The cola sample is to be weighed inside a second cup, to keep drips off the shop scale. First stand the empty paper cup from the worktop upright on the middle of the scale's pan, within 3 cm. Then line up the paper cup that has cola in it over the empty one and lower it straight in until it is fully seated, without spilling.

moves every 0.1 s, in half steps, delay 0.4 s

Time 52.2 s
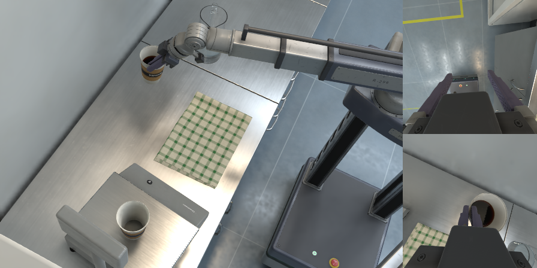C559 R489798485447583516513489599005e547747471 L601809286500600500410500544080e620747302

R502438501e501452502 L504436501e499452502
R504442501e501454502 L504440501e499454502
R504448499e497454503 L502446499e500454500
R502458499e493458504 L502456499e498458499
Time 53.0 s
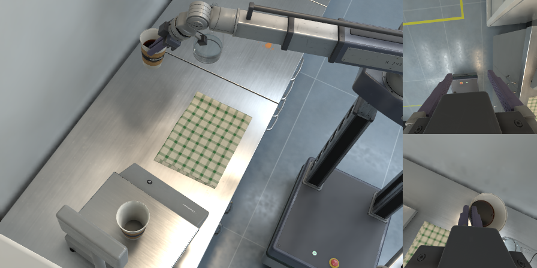C559 R489779485448584516513489599005e547727471 L601788286500600500410500544080e620727302

R503496484500496500500
R502496465500494500500
R501494440500492500500
R500494423502490501500
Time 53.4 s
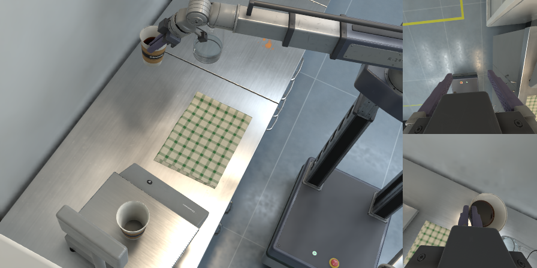C559 R489777485449584516513489599005e546723471 L601786286500600500410500544080e620723302

R501494400502486501500
R500494387500484500500
R501496384500482500500
R500496381500482500500
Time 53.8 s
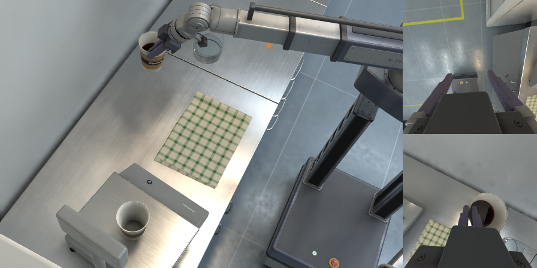C559 R489777477448584514508489599005e546723467 L601786286500600500410500544080e620723302

R500496381500482500500
R500494381500484500500
R502494382502484501500
R502494382502484501500
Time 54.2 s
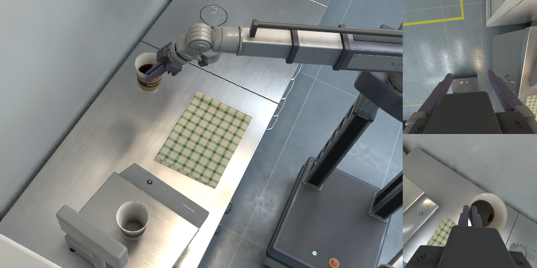C559 R489777454447584508497488599005e547723452 L601786286500600500410500544080e620723302

R502496382500482500500
R500496381500482500500
R500496381500482500500
R502494382500484500500
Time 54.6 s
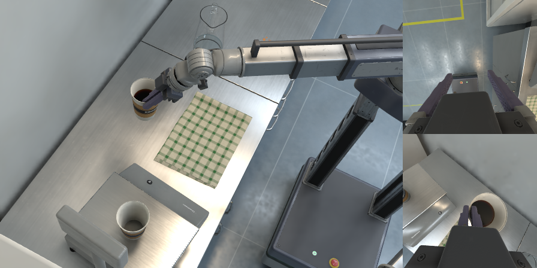C559 R489776430446584503486488598005e547723435 L601786286500600500410500544080e620723302

R502494382500482500500
R502494382502482501500
R502494382502482501500
R502494382500484500500
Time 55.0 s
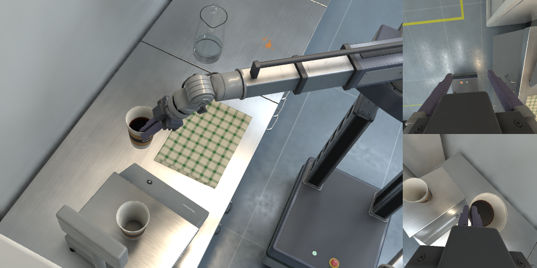C559 R488777406446584496474488596005e547723417 L601786286500600500410500544080e620723302

R502494382500484500500
R501494385500484500500
R501494398500484500500
R503494413500486500500
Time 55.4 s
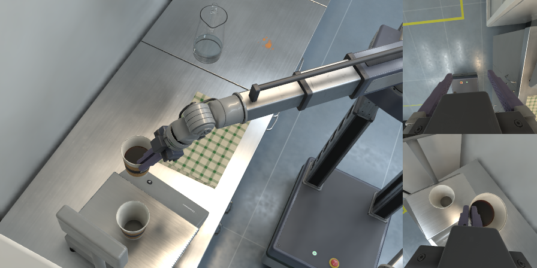C559 R489776381447584490463487592005e546723400 L601786286500600500410500544080e620723302

R503494434502490501500
R504494453502494501500
R504494474500496500500
hold
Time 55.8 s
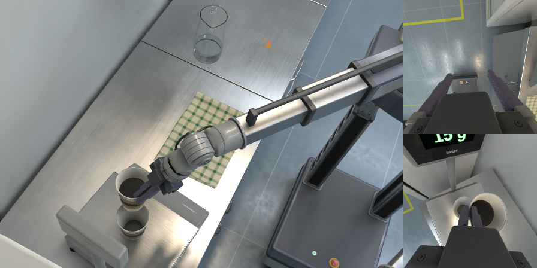C559 R489777359448584484453487587005e544723382 L601786286500600500410500544080e620723302

hold
hold
hold
R504498501 L504502501
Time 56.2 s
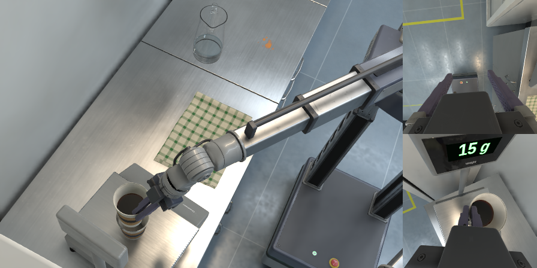C559 R489777350449584482449487585005e543723374 L601786286500600500410500544080e620723302

R504510501e502516499 L504514501e500516500
R504528501e501532498 L502530501e500532500
R504544501e497544497 L502546501e500544500
R504556499e493548496 L502558501e500548500
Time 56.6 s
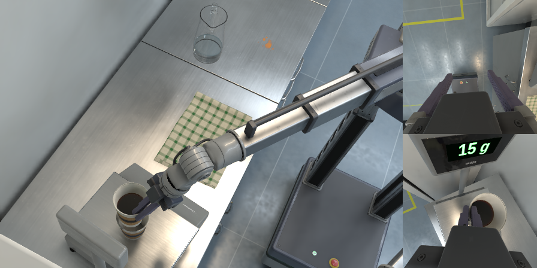C559 R489777350449584482449487585005e543723374 L601786286500600500410500544080e620723302

R504556501e495548496 L504558501e500548500
R504552501e496548499 L504558501e500548500
R504548501e500546500 L504554501e500546500
R504544501e504546501 L504550499e500546500
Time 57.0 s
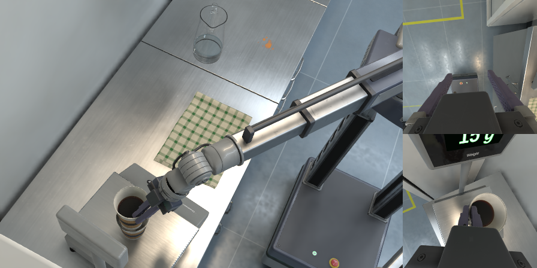C559 R489784350450585482449487585005e543729374 L600793286500600500410500544080e620729302

R504532501e508542502 L504540499e500542500
R504516501e506524502
hold
hold
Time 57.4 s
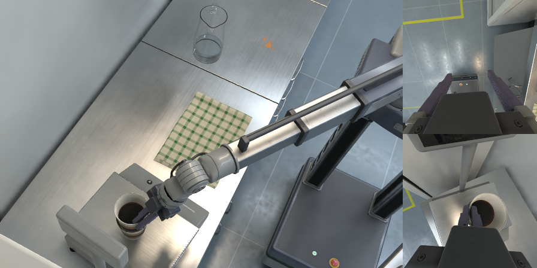C559 R489794350450585483449487585005e542739374 L601803286500600500410500544080e620739303

hold
hold
L502498501
hold
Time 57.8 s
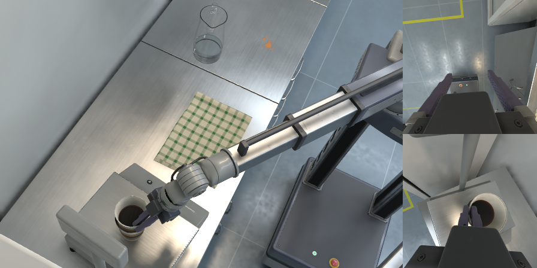C559 R489798350449584482449487585005e543745374 L601807286500600500410500544080e620745302

R504496501 L504500501
R504498501 L504502501
R504502501 L504504501
R504504501 L504506501
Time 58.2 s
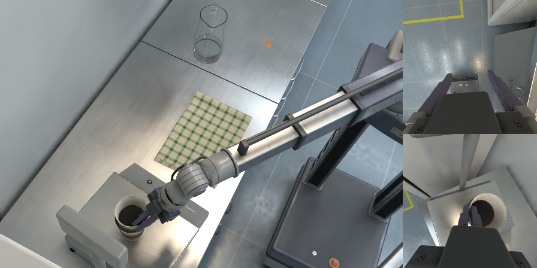C559 R489798350449584482449487585005e543744374 L601807286500600500410500544080e620744302

R504504501 L502506501
R504504501 L502508501
R502504501 L504508501
R502504501 L504508501
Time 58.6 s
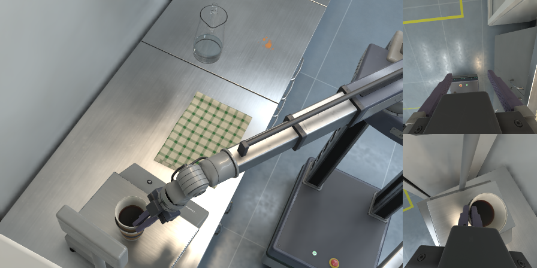C559 R489799350449584482449487585005e543745374 L601808286500600500410500544080e620745302

R504494501e502498501 L502494501e500498500
hold
hold
hold
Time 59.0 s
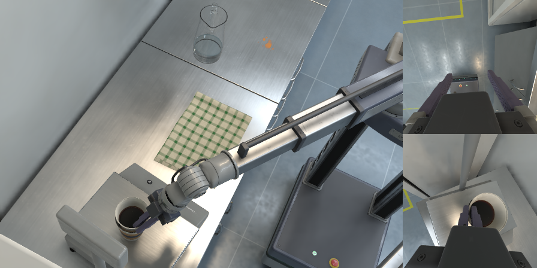C559 R489800350449584482449487585005e543747374 L601810286500600500410500544080e620747302

hold
R502496501500500500521
hold
hold
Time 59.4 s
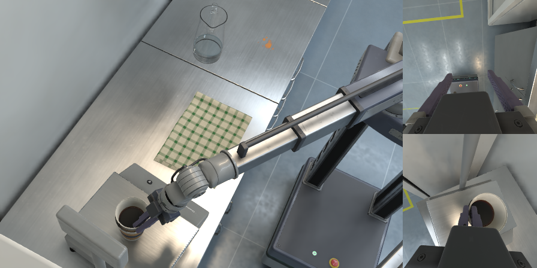C559 R489800350449584482449487585005e543747374 L600810286500600500410500544080e620747302

L502498501
hold
hold
hold
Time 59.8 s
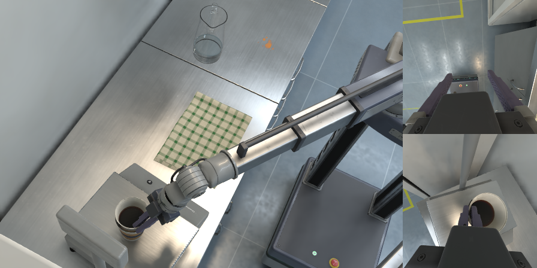C559 R489800350450585482449487585005e542747374 L601810286500600500410500544080e620747302

hold
R504492501498500506500
R504478501492498514500
R504466501487496521500
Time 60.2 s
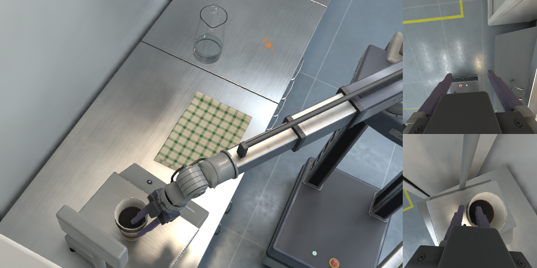C559 R489800350449584482449487585026e543747374 L600810286500600500410500544080e620747302

R504458501487496523500
R511462505487498521500
R529476515
R551490526499500504513
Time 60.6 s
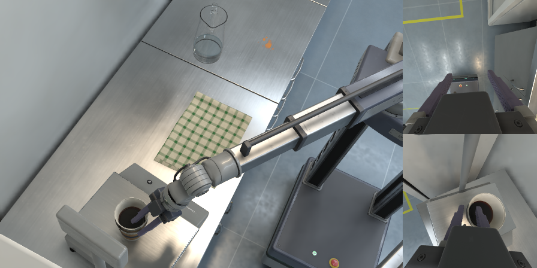C559 R489798350445581479449487585026e545747375 L600810286500600500410500544080e620747303

R573498536
R586504542503500497529
R590514548505500489500
R588522547509502484533
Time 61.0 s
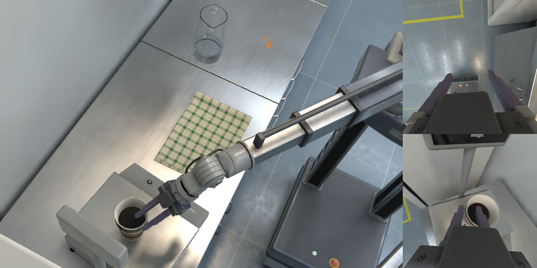C559 R492792352437572473449487585026e553747381 L600810286500600500410500544080e620747302

R588526547510504482500
R583524543510502482523
R569518535508502486500
R547510524507502492500
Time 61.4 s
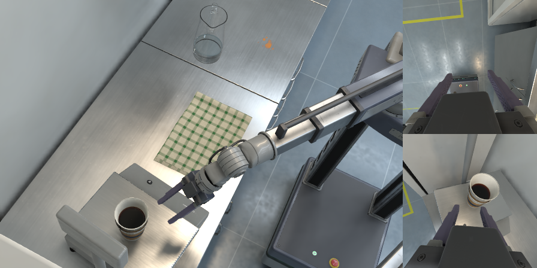C559 R509794361440576475449487585052e567747389 L601810286500600500410500544080e620747302

R524504511
R508500502501500498500
hold
R502498501
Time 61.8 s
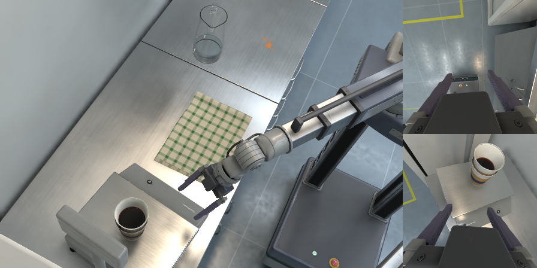C559 R523799370448583481449487585079e577747394 L601810286500600500410500544080e620747302

hold
hold
hold
R504498501
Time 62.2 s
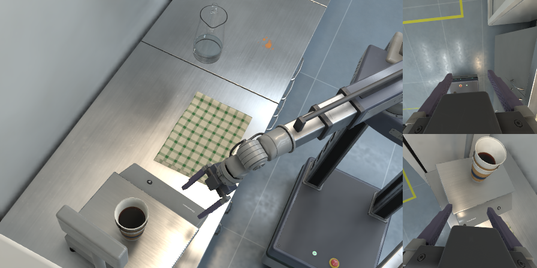C559 R525800370449584482449487585079e579747395 L600810286500600500410500544080e620747302

hold
hold
hold
hold
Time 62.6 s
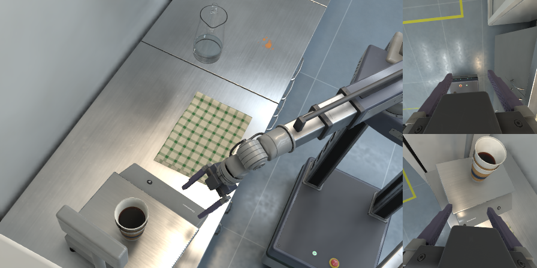C559 R525800371449584482449487585079e579747395 L600810286500600500410500544080e620747302

hold
hold
hold
hold
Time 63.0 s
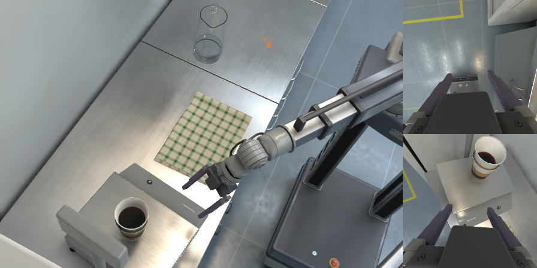C559 R525800371449584482449487585079e579747395 L600810286500600500410500544080e620747302

hold
hold
hold
hold
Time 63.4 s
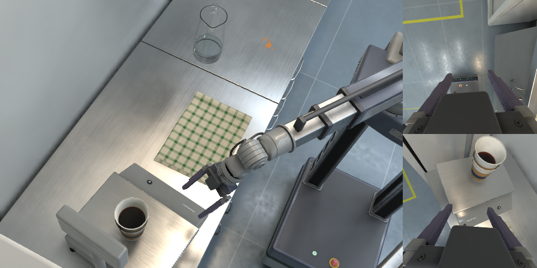C559 R525800371449584482449487585079e579747395 L600810286500600500410500544080e620747302

hold
hold
hold
hold
